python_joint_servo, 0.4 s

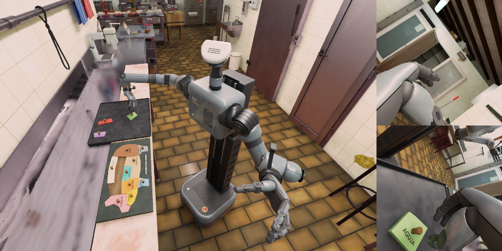R joints -23 68 34 78 119 -103 -132, 337 -596 76, 46 16 -87, -21 97 7, 25, tips 17 26 124, 25 67 125, 6 67 125, -13 40 67. L joints -17 24 66 137 -129 42 -93, 396 504 437, 97 -18 17, -16 -98 -12, 96, tips 17 13 122, 29 -106 123, 6 -107 125, -18 -107 121. Torso joints 711. Base. Camera 638 558 874, -45 -60 -66, -80 60 -1
right.servo_j([-0.398, 1.193, 0.598, 1.365, 2.070, -1.796, -2.304])
right.gripper.move(0.025)
right.move_thumb(0.017, 0.026, 0.124)
right.move_index(0.025, 0.067, 0.125)
right.move_middle(0.006, 0.067, 0.125)
right.move_ring(-0.013, 0.040, 0.067)
left.servo_j([-0.290, 0.420, 1.146, 2.392, -2.243, 0.740, -1.622])
left.gripper.move(0.096)
left.move_thumb(0.017, 0.013, 0.122)
left.move_index(0.029, -0.106, 0.123)
left.move_middle(0.006, -0.107, 0.125)
left.move_ring(-0.018, -0.107, 0.121)
torso.move(0.711)
base.move(0.000, 0.000, 0.000)

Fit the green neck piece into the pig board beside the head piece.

right.servo_j([-0.387, 1.192, 0.571, 1.342, 2.061, -1.789, -2.332])
right.move_ring(-0.013, 0.040, 0.066)
left.servo_j([-0.289, 0.421, 1.146, 2.392, -2.245, 0.742, -1.621])
